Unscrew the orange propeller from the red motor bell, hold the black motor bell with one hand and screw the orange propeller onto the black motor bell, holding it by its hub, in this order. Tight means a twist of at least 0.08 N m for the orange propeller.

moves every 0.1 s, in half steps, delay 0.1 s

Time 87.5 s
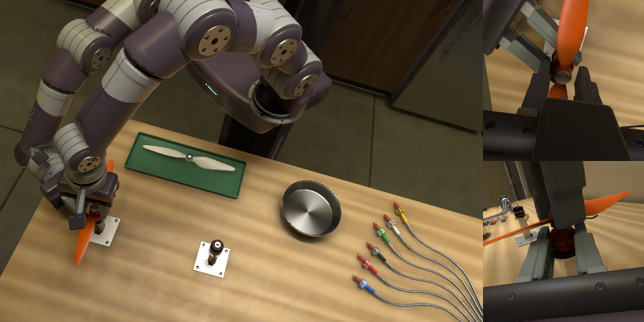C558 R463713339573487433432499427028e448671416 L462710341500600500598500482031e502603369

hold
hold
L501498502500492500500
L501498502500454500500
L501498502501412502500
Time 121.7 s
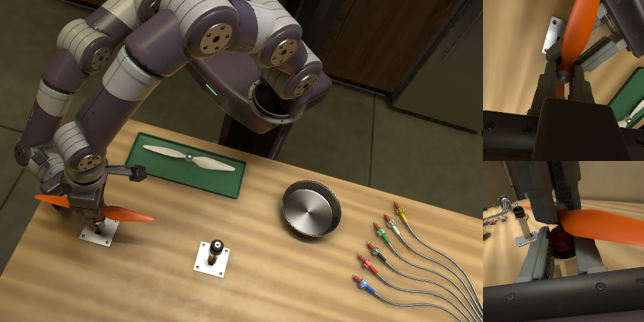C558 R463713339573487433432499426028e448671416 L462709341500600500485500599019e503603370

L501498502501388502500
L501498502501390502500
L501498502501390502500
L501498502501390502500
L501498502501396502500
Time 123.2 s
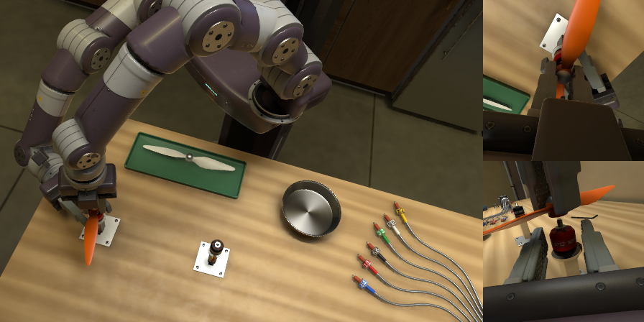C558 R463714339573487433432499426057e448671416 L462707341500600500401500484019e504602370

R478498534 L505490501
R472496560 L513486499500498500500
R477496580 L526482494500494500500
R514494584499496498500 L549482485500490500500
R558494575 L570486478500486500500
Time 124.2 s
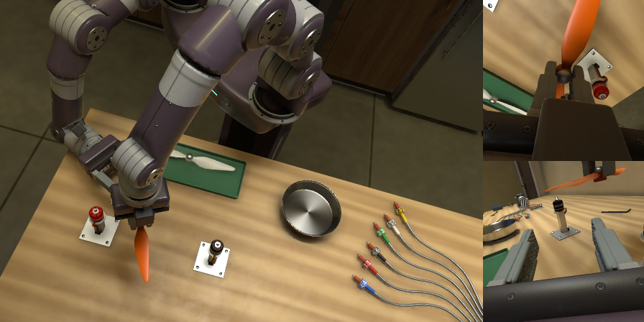C558 R482713357575487435435502424065e448656415 L487703332499600500405499470019e518594367

R589498439497496502500 L574498476499490498500
R583500431497496502500 L570498478499490498500
R579498429 L566498478499490498500
R578498431500498500500 L562498480499492498500
R575496442 L559500482501492497500
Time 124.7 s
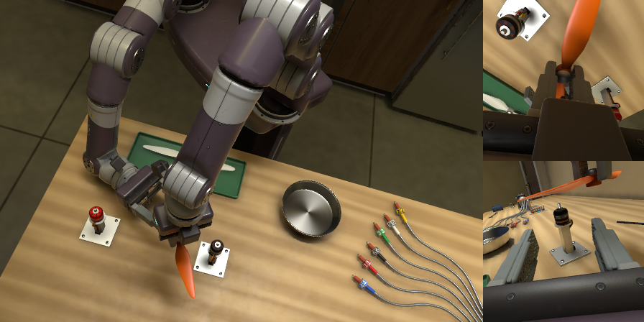C558 R507713337578486439438501421065e470660403 L508703325499600500408499461019e530591364

R564496463 L546500487499492498500
R546496480 L530500492
R524498493 L515498498499498498500
hold
hold
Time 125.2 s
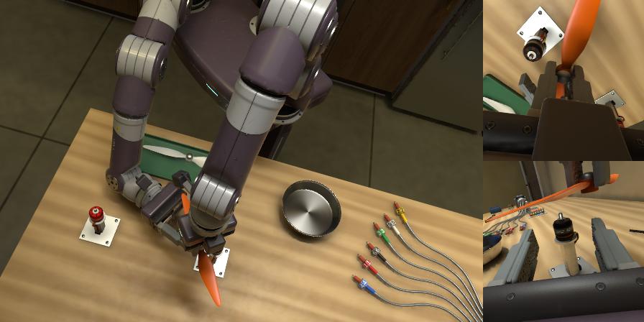C558 R517712331578486439438501421065e478661401 L515703323500600500410500457019e533591362

hold
R513500495501500502480 L517500509
R525502488 L533502518
R538502478499500503500 L545508525
R544502472 L543510526
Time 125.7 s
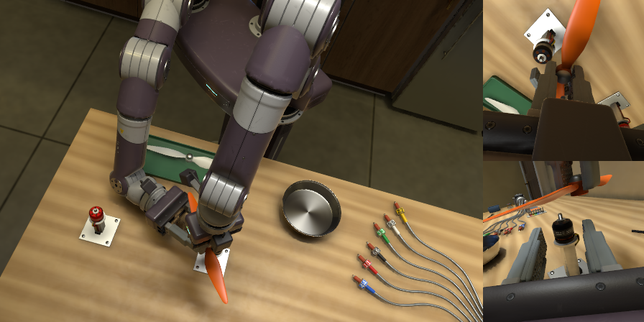C558 R522713328578487439438500421045e482663400 L521704325500600499410499457019e536590363

R534498478 L530510520
R519498489500500500500 L513508511
R507498496
hold
hold
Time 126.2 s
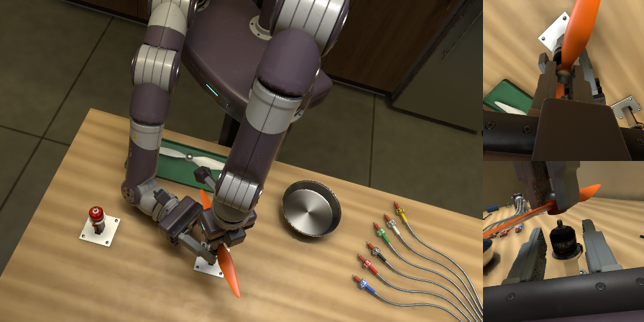C558 R527713324578487439438500421045e486665400 L525706328500600500410500457019e537590363

R500498504500500500460
R500498504500500500460
R499498503500500500460 L501498502
hold
hold
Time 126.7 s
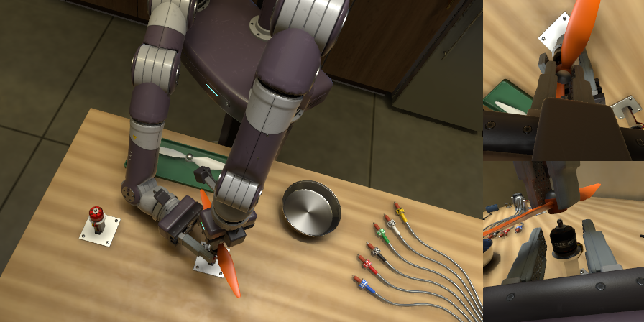C558 R527713325578487439439500421045e485665400 L525706328500600500410500457019e537590363

hold
R501498502498500501490
R501498502500500500490
R501498502500500500490
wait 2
L499502503
L499508503
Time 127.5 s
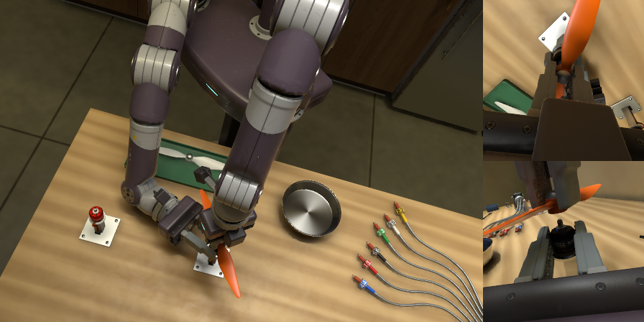C558 R527713325578487439439499421028e485665400 L525706328500600500410500457019e537590363

L501510502
L502508503
L500506504
L499504503500508500500
L499500503501546502500
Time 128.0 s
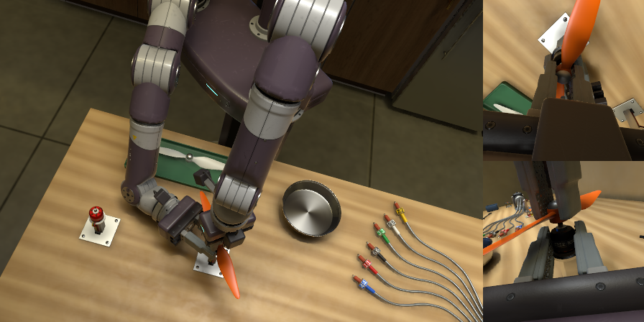C558 R527713325578487439439499421028e485665400 L525709328500600500409500458019e537591361

L499500503501588502500
L499500503500606500500
L499500503500610500500e496500493
L499500503500612500500
L499500503500612500500
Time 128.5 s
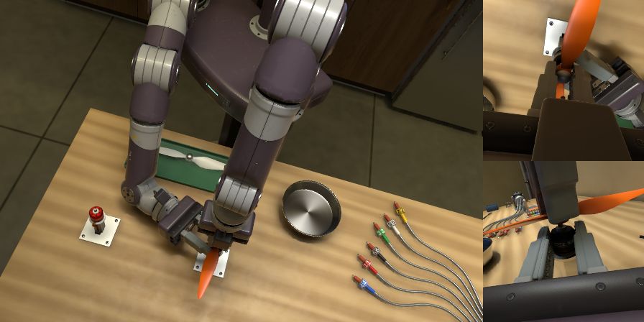C558 R527713325578487439439499421028e485665400 L525709328500600500408500540019e537591361

L499500503500612500500
L499500503498612501500
L499500503498610501500
L499500503500610500500
L499500503500612500500
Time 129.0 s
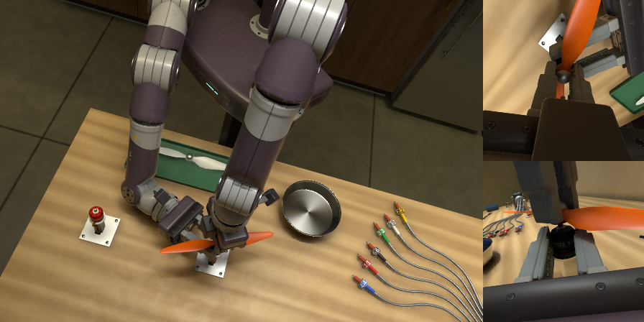C558 R527713325578487439439499421028e485665400 L525709328500600500488500599019e537591361

L499500503500612500500
L499502503500612500500
L499502503498608501500
L499500503498592501500
L499500503500570500500
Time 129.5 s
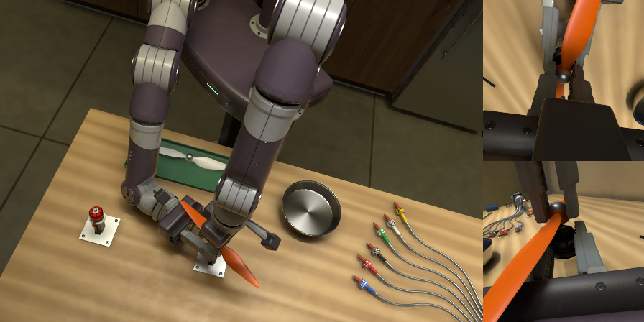C558 R527713325578487439439499421028e485665400 L525709328500600500578500562019e537591361

L499496503500538500500
L499492503
L499490503
hold
hold
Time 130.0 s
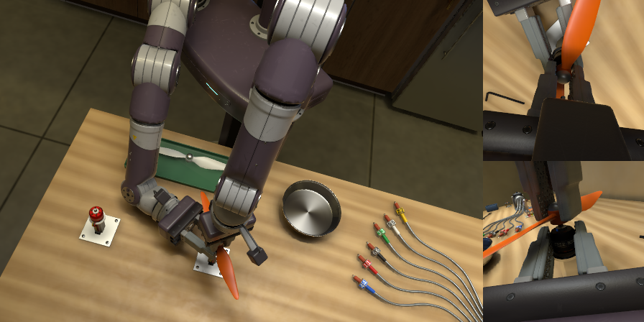C558 R527713325578487439439499421028e485665400 L525709328500600500591500541019e537591361

L499494503
L499496503500500500513
L499498503
hold
hold
L502498503500498500500
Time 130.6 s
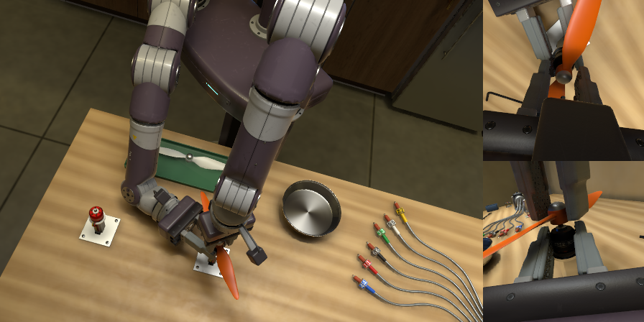C558 R527713325578487439439499421028e485665400 L525709328500600501591500541032e537591361

L502488503500484500500
L500478504500464500500
L500480504500434500500
L499490503500408500500
L500496500500396500500
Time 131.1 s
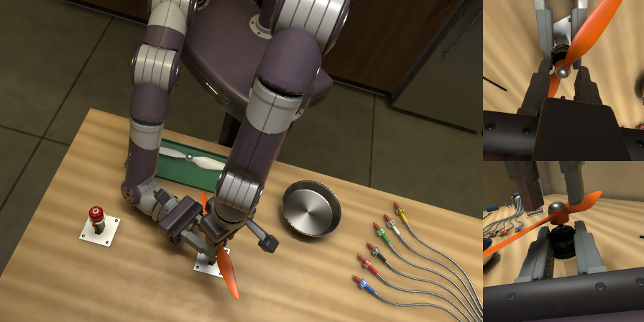C558 R527713325578487439439499421028e485665400 L525706328500600500570500572032e537590363

L501498502500394500500
L501498502500394500500
L499498503500394500500
L499498503500394500500
L502498503500394500500
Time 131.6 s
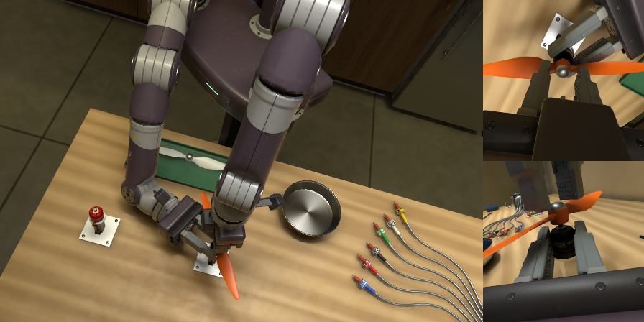C558 R527713325578487439439499421028e485665400 L525706328500600500468500595032e538590363

L502498503500392500500
L499498503500394500500
L499498503500394500500
L501498502500394500500
L501500502500394500500
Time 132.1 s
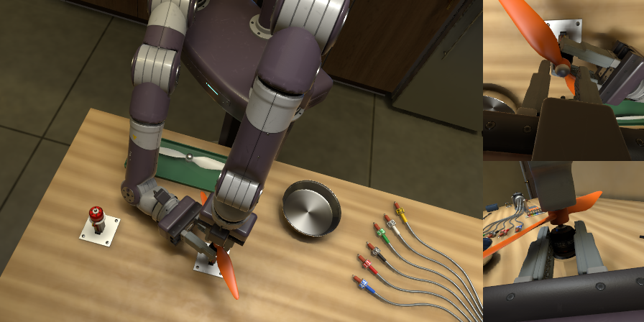C558 R527713325578487439439499421028e485665400 L525706328500600500403500524032e538590363

L499502503501398502500
L499512503501422502500
L501518502500450500500
L501512502500476500500
L500502504498492501500
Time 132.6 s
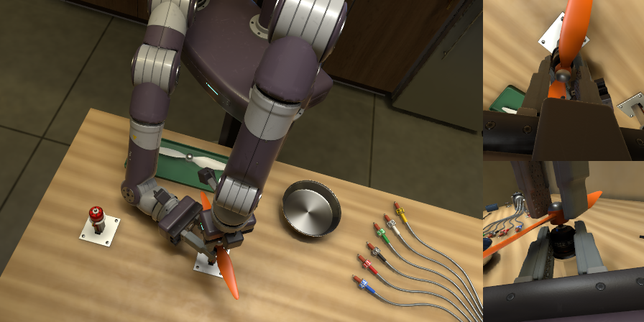C558 R527713325578487439439499421028e485665400 L525709328500600501407500463032e537592361

hold
L501498502500500500468
hold
hold
hold
L501498502500508500500
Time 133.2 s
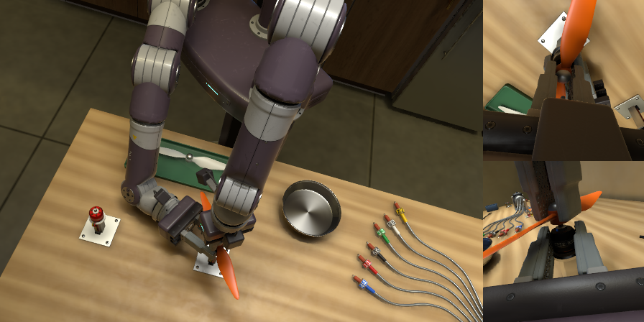C558 R527713325578487439439499421028e485665400 L525709328499600501407500462019e537592361

L501498502499548498500
L501498502497588499500
L501498502498606501500
L499498503500610500500
L499498503500612500500
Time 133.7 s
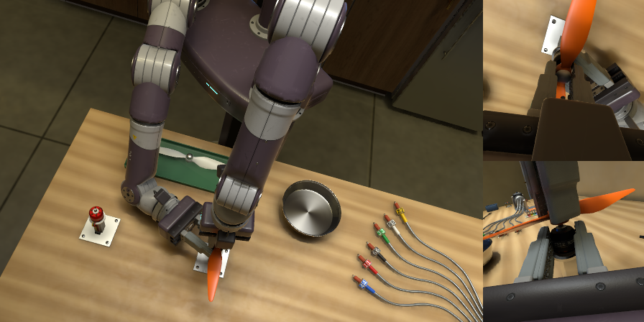C558 R527713325578487439439499421028e485665400 L525709328500600500401499516019e537591361

Re499502498 L499498503500612500500e498498492
L499498503500610500500
L499498503500610500500
L499498503498610501500
L499498503498612501500
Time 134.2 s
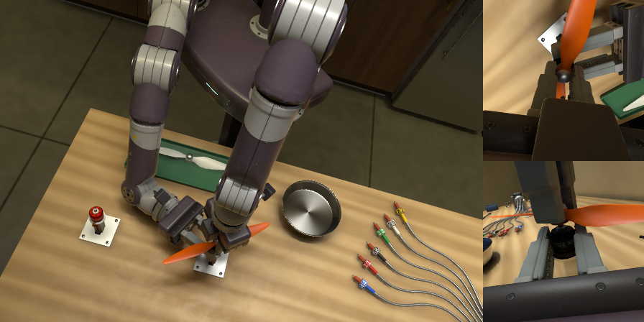C558 R527713325578488439438499421028e485665400 L525709328500600500474500597019e537591361

L498500504500612500500
L498500504500610500500
L498500504498610501500
L498500504498608501500
L499500505500596500500
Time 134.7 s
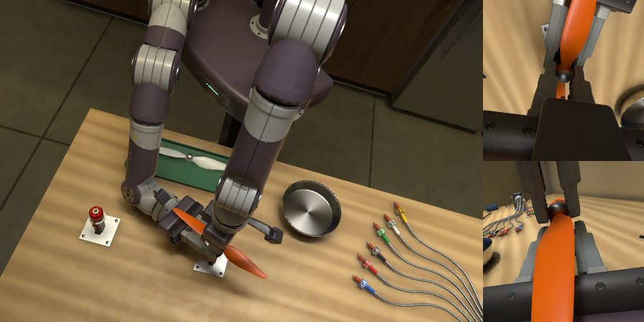C558 R527713325578488439438499421028e485665400 L525709327500600500570500571019e537591361

L499498505500578500513
L499498505500546500500
hold
hold
L501498502501496502500
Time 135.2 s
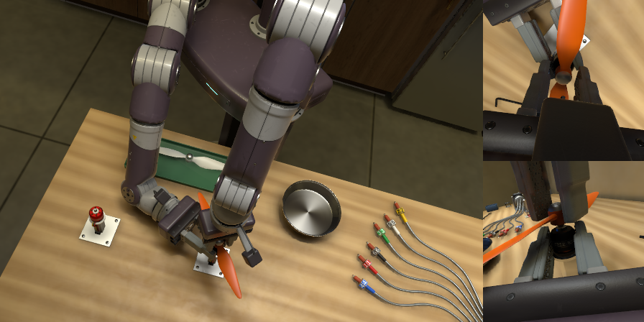C558 R527713325578487439438499421028e485665400 L525709328500600500595500531032e536591361

L501488502501482502500
L501478502500464500500
L502480503499432498500
L500490504500404500500
L499496503500392500500
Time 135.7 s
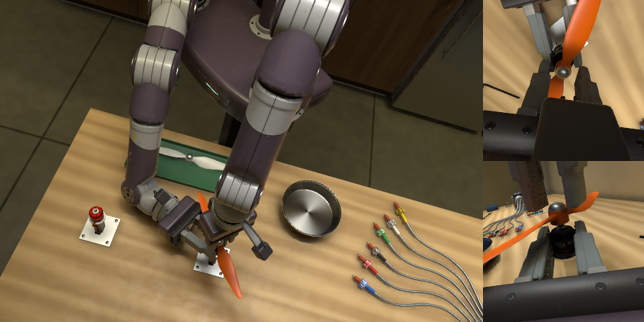C558 R527713325578487439439499421028e485665400 L525706328500600500576500565032e538589363

L501498502500390500500
L501498502500388500500
L501498502500388500500
L499498503500388500500
L499498503500390500500
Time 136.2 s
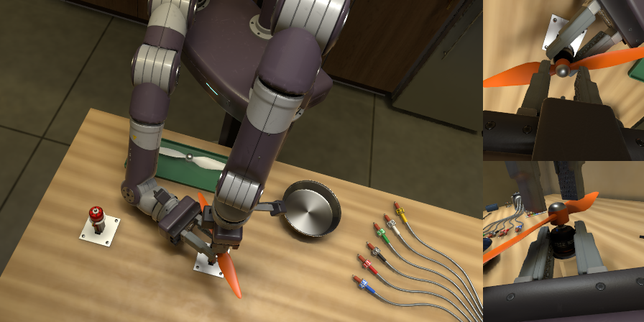C558 R527713325578487439439499421028e485665400 L525706328500600500493500600032e538589363

L499498503500390500500
L501498502501388502500
L501498502501388502500
L501498502500390500500
L499500503500390500500
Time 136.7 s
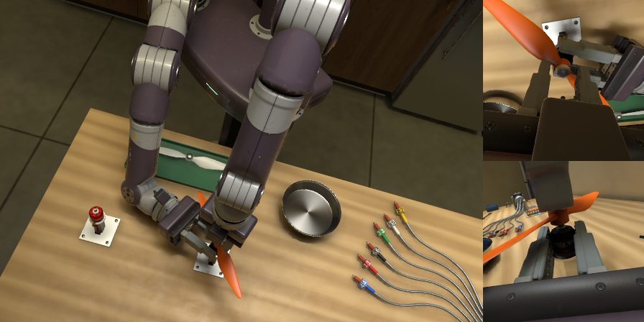C558 R527713325578487439439499421028e485665400 L525706328500600500406499534032e538590363

L499504503500394500500
L501512502500418500500
L501518502500448500500
L499512503500476500500
hold
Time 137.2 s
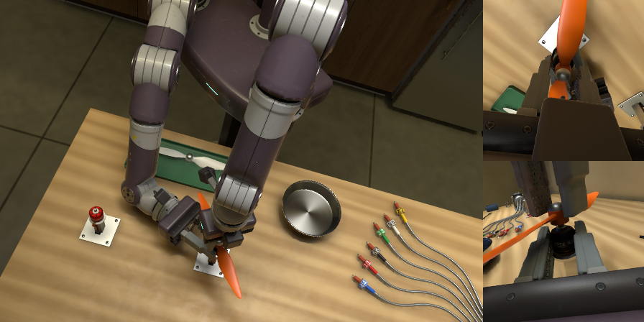C558 R527713325578487439438499421028e485665400 L525709328500600500407500464032e537591361

hold
L502498503498500501468
hold
L501498502500500500500
hold
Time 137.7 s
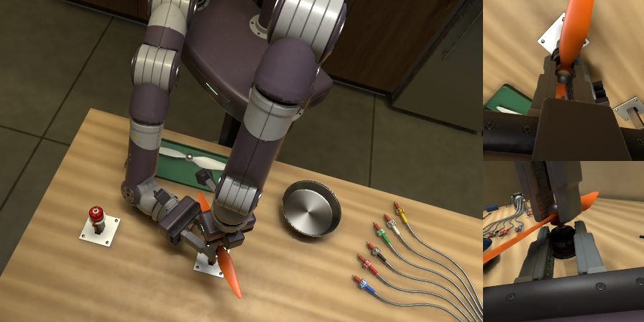C558 R527713325578487439439499421028e485665400 L525709328500600500408500461019e537591361

L499498503500508500500
L499498503500546500500
L499498503500588500500
L499498503500608500500
L499498503500610500500
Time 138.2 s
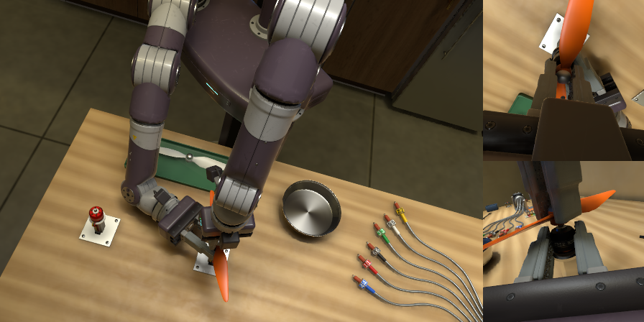C558 R527713325578487439439499421028e485665400 L525709328500600500400500504019e537592361

L499498503500610500500
L499498503500612500500
L499498503500612500500
L499498503498610501500
L499498503498610501500
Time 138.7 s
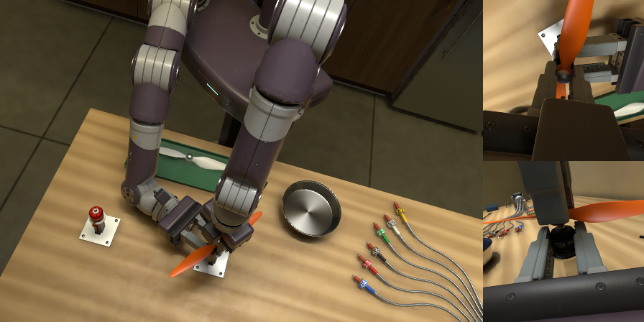C558 R527713325578487439439499421028e485665400 L525709328500600501453499589019e537592361

L499498503500610500500
L499498503500612500500
L499498503498612501500
L498498504498610501500
L498498504500608500500
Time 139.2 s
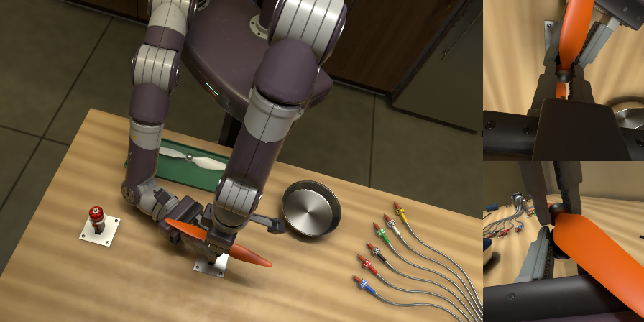C558 R527713325578487439439499421028e485665400 L525709328500600500544500590019e537592361

Re500500500 L499498505500596500500e498496492
L499498505498576501513
L500498504500544500500
L500498504500516500500
hold
